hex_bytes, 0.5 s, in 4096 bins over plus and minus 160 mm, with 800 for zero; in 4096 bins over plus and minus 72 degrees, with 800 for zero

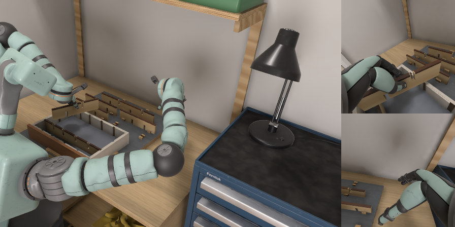R 46 625 1082, -36 84 42, 77 2 63, 81, tips 13 -10 103, 18 89 104, 3 90 105. L -338 689 1129, 35 87 34, 65 3 -76, 3, tips 12 -31 104, 18 -46 105, 3 -47 105. Base. Camera 839, 4 52 85, 100 -8 0

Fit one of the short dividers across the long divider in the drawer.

8008008008008008000008008008008008008008008008005E66907928C37E8696FFD800800800800800800800800800800800800
